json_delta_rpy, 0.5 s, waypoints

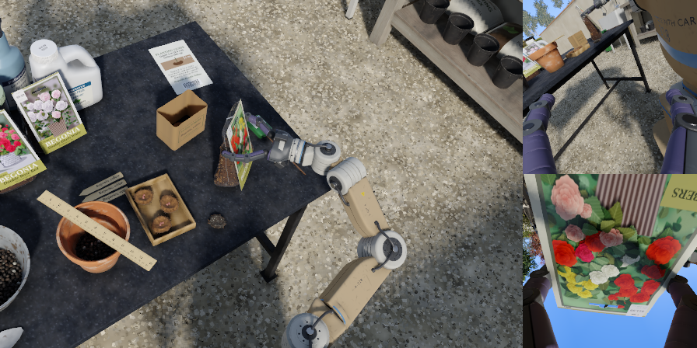R 313 -738 182, 99 -13 -11, 13 99 0, 116, tips 0 -70 146, 0 63 146. L 291 124 32, -5 -99 -15, -91 11 -40, 126, tips 0 75 146, 0 -74 147. Camera 318 94 1260, -7 -56 -82, -98 -13 17

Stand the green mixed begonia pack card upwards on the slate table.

{"right": {"position": {"x": -0.2, "y": -0.2, "z": -3.6}, "rotation": {"roll": 0.2, "pitch": 0.4, "yaw": -0.1}, "grip": 1.00, "thumb": {"thumb_x": 0.0, "thumb_y": -11.0, "thumb_z": -4.3}, "index": {"index_x": 0.0, "index_y": 19.7, "index_z": -4.9}}, "left": {"position": {"x": 0.0, "y": 0.3, "z": -0.1}}}
